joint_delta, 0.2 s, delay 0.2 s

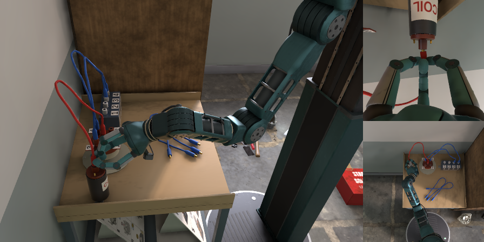R joints -14 24 96 -41 -80 -36, 691 61 155, 94 9 -33, 8 88 47, 9, tips 0 -11 151, 12 7 149, 12 -7 130. Torso joints 675. Base. Camera 659 632 705, -26 -74 -62, -96 29 5

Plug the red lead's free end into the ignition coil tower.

R506500479503504499498t500522486i478488484m500500500 B500500500
